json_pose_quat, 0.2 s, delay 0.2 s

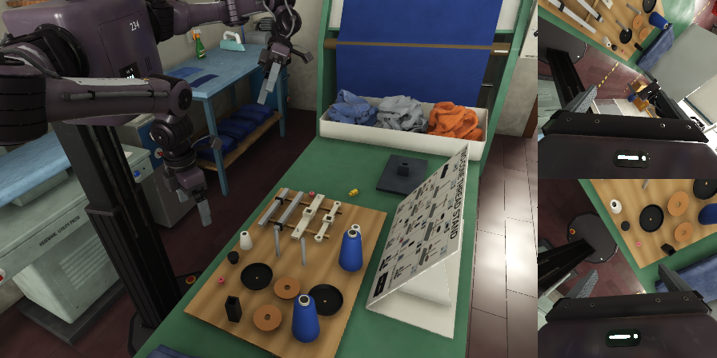R 316 -173 250, 0 0 -100, 81 -59 0, 110. L 418 135 415, -16 -70 -70, 45 -68 58, 110. Base. Camera 709 -718 756, -28 77 -57, 96 28 -9
{"right": {"position": [0.316, -0.173, 0.250], "rotation": [0.001, 0.892, 0.453, 0.001], "gripper": 0.110}, "left": {"position": [0.418, 0.135, 0.415], "rotation": [0.355, 0.901, 0.189, -0.161], "gripper": 0.110}, "base": [0.000, 0.000, 0.000]}

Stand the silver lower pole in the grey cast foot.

{"right": {"position": [0.316, -0.174, 0.250]}, "left": {"position": [0.377, 0.053, 0.417], "rotation": [0.299, 0.935, -0.172, -0.085]}}
